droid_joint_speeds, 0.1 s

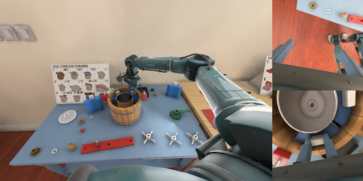R joints 90 37 -97 75 -88 83 107, 558 -231 152, 0 1 -100, 93 36 0, 28. L joints -20 124 30 111 121 -84 15, 387 328 331, 0 1 -100, -33 -94 -1, 110. Torso joints 363. Base. Head -26 39. Camera 107 -37 563, 70 -34 -63, -44 -90 0

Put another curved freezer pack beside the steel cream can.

[-0.01, 0.00, 0.00, -0.01, 0.00, -0.01, -0.01, 0.62, -0.01, 0.01, 0.00, 0.00, 0.00, 0.00, 0.00, 0.00, 0.000, 0.000, 0.000, 0.00, 0.00, 0.00]
